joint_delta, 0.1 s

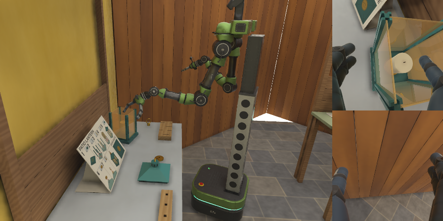R joints 18 -9 141 18 -74 74, 519 -380 398, 69 -62 -37, -52 -79 33, 126, tips 0 -75 146, 12 74 147, -12 74 147. L joints 20 12 91 -16 -39 150, 621 522 209, 19 67 -72, 98 -7 19, 103, tips 0 61 147, 12 -59 147, -12 -59 148. Torso joints 737. Base. Camera -256 1855 875, 38 -85 -37, -91 -42 2

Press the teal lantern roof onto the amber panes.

Ri500500500m500500500 L512509566541421455487t500491499i500510499m500508499 B500500500
